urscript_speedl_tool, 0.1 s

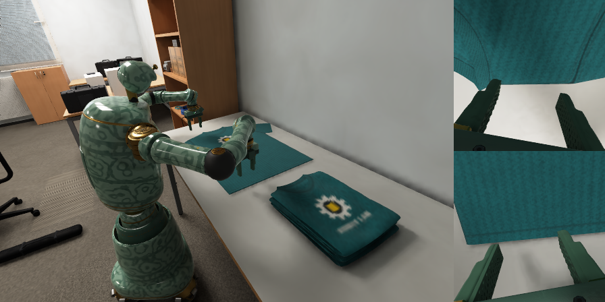R 38 547 816, -1 100 -1, 82 1 57, 63. L -256 547 1371, -1 100 0, -82 -1 -57, 63. Base. Camera 623, -4 48 88, 100 9 0

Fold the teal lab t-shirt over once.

speedl(in_tool([0.000, -0.001, 0.052, -0.03, 0.00, 0.28]), a=5) # right
rq_move(116) # right
speedl(in_tool([-0.003, -0.002, 0.047, -0.03, 0.00, 0.28]), a=5) # left
rq_move(116) # left
set_base([0.000, 0.000, 0.00])
